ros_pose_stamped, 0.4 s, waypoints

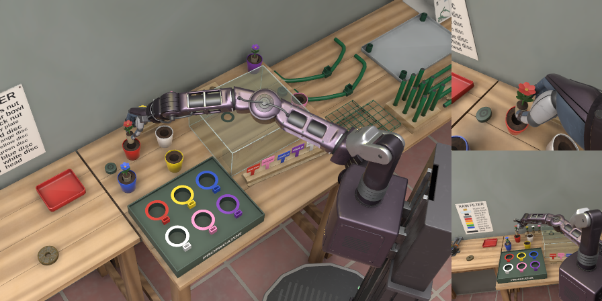R 759 -128 108, 25 39 -88, 83 -56 -1, 10, tips 13 23 104, 13 54 105, 6 37 59, -8 35 52, -18 33 47. Base. Camera 173 850 1511, 17 -58 -80, -95 -32 3
pose: {position: {x: 0.7590, y: -0.1282, z: 0.1082}, orientation: {x: -0.858, y: -0.454, z: -0.210, w: 0.118}}
gripper: {position: 0.0096}
thumb: {thumb_x: 0.0130, thumb_y: 0.0231, thumb_z: 0.1040}
index: {index_x: 0.0127, index_y: 0.0536, index_z: 0.1052}
middle: {middle_x: 0.0057, middle_y: 0.0369, middle_z: 0.0585}
ring: {ring_x: -0.0082, ring_y: 0.0345, ring_z: 0.0516}
little: {little_x: -0.0179, little_y: 0.0334, little_z: 0.0467}
base: {forward: 0.0000, left: 0.0000, turn_left: 0.000}

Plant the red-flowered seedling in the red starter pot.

pose: {position: {x: 0.7592, y: -0.1270, z: 0.0955}, orientation: {x: -0.856, y: -0.454, z: -0.216, w: 0.117}}
gripper: {position: 0.0000}
thumb: {thumb_x: 0.0134, thumb_y: 0.0265, thumb_z: 0.1033}
index: {index_x: 0.0130, index_y: 0.0502, index_z: 0.1043}
middle: {middle_x: 0.0057, middle_y: 0.0369, middle_z: 0.0584}
ring: {ring_x: -0.0082, ring_y: 0.0347, ring_z: 0.0514}
little: {little_x: -0.0176, little_y: 0.0334, little_z: 0.0466}
base: {forward: 0.0000, left: -0.0001, turn_left: 0.000}
